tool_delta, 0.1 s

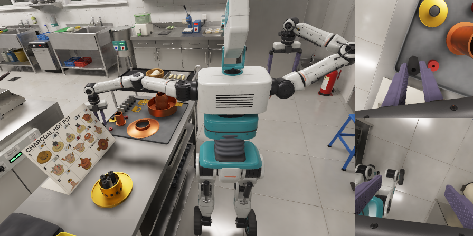R 564 530 1171, 0 100 0, 99 0 -10, 128. L -571 796 1147, 0 100 0, 98 0 21, 24. Base. Camera 859, -5 57 82, 100 8 0

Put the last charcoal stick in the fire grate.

L500500500500500500476 B500500500
